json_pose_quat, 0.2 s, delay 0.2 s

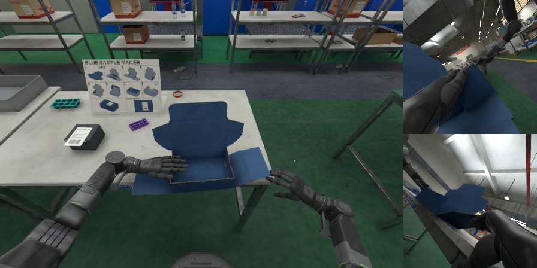R 389 -295 802, 47 70 -54, 30 45 84, 93, tips 15 -7 125, 21 100 126, 4 103 125, -12 102 121, -28 103 103. L 421 131 806, -7 -61 -79, -5 79 -61, 27, tips 51 -105 74, 27 -144 97, 4 -150 106, -17 -144 97, -40 -124 84. Base. Head 0 46. Camera 71 -1 1446, 69 0 -72, 0 -100 0
{"right": {"position": [0.389, -0.295, 0.802], "rotation": [0.140, 0.253, 0.841, 0.457], "gripper": 0.093, "thumb": [0.015, -0.007, 0.125], "index": [0.021, 0.100, 0.126], "middle": [0.004, 0.103, 0.125], "ring": [-0.012, 0.102, 0.121], "little": [-0.028, 0.103, 0.103]}, "left": {"position": [0.421, 0.131, 0.806], "rotation": [0.040, 0.013, -0.946, 0.322], "gripper": 0.027, "thumb": [0.051, -0.105, 0.074], "index": [0.027, -0.144, 0.097], "middle": [0.004, -0.150, 0.106], "ring": [-0.017, -0.144, 0.097], "little": [-0.040, -0.124, 0.084]}, "base": [0.000, 0.000, 0.000], "head": [-0.001, 0.803]}

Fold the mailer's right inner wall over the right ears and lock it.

{"right": {"position": [0.396, -0.263, 0.853], "rotation": [0.088, 0.177, 0.878, 0.435], "gripper": 0.081, "thumb": [0.015, 0.002, 0.126], "index": [0.021, 0.096, 0.127], "middle": [0.004, 0.098, 0.125], "ring": [-0.012, 0.099, 0.121], "little": [-0.028, 0.099, 0.105]}, "left": {"position": [0.418, 0.132, 0.792], "rotation": [0.049, 0.016, -0.949, 0.311], "gripper": 0.030, "thumb": [0.050, -0.101, 0.081], "index": [0.027, -0.143, 0.097], "middle": [0.004, -0.153, 0.102], "little": [-0.040, -0.120, 0.088]}}
